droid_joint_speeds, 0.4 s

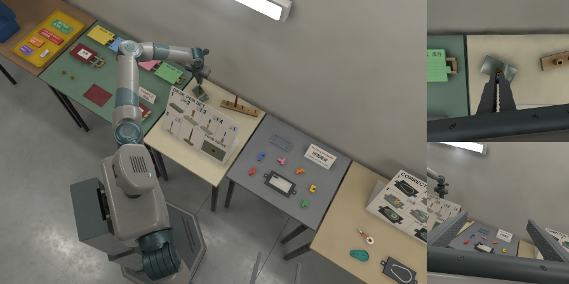R joints 11 36 46 126 -69 86 -30, 457 -368 496, 58 81 -7, 81 -57 12, 128. L joints 84 82 -106 88 -97 64 -124, 499 679 137, 9 9 -99, 72 -69 0, 6. Torso joints 806. Base. Camera 175 -392 1738, 16 39 -91, 95 -32 2

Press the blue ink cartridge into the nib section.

[0.00, 0.00, 0.00, 0.00, 0.00, 0.00, 0.00, 0.00, -0.10, -0.05, -0.03, -0.06, 0.01, -0.12, 0.00, 1.00, 0.000, 0.000, 0.000, 0.000]
